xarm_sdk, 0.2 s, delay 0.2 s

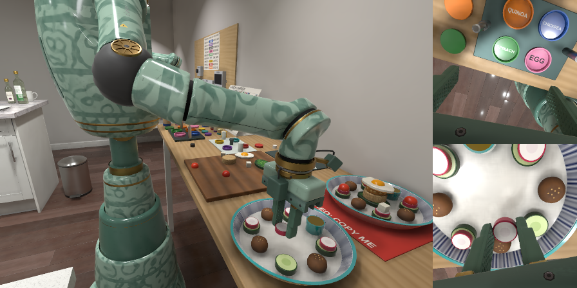R 256 -600 65, 0 1 -100, 2 -100 -1, 29. L 307 353 192, 0 0 -100, 0 -100 0, 110. Base. Camera -33 -863 357, 42 85 -32, 90 -44 2
right.set_servo_cartesian([256.1, -599.9, 64.5, -179.2, 0.0, 1.4])
right.set_gripper_position(221)
left.set_servo_cartesian([307.2, 352.6, 191.8, 179.9, -0.2, 0.0])
left.set_gripper_position(850)
base.move(0.0, 0.0, 0.0)

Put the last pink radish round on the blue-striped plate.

right.set_servo_cartesian([230.7, -639.0, 41.3, -179.5, 0.3, 1.3])
right.set_gripper_position(197)
left.set_servo_cartesian([307.3, 352.8, 191.6, 180.0, -0.1, 0.0])
base.move(-0.1, 0.2, 0.0)
